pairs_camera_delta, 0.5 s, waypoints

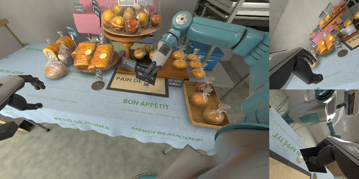R 60 -62 439, -43 59 69, -41 55 -73, 0, tips 15 40 124, 21 52 125, 4 50 125. L -318 21 333, -8 28 96, 16 95 -26, 47, tips 15 -16 124, 21 -78 125, 4 -78 125. Camera 417, 0 -65 -76

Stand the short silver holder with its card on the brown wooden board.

R: position x=+131 y=-90 z=+78 rotation rx=+1.7 ry=+5.4 rz=+8.1 grip=+1 thumb thumb_x=+0 thumb_y=+8 thumb_z=-3 index index_x=+0 index_y=-4 index_z=-2 middle middle_x=+0 middle_y=-2 middle_z=-1 | L: position x=+0 y=+0 z=+0 grip=+1 thumb thumb_x=+0 thumb_y=+0 thumb_z=+0 index index_x=+0 index_y=+1 index_z=+0 middle middle_x=+0 middle_y=+1 middle_z=+0
